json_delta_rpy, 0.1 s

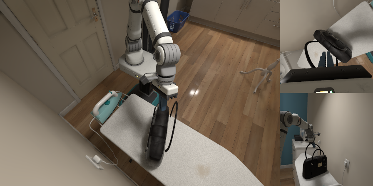R 456 467 1226, 36 25 -90, -40 -83 -39, 3. Camera 717 546 1714, -45 -34 -83, -59 81 -2

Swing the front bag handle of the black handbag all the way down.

{"arm": {"position": {"x": 7.2, "y": 1.1, "z": -8.9}, "grip": 0.06}}
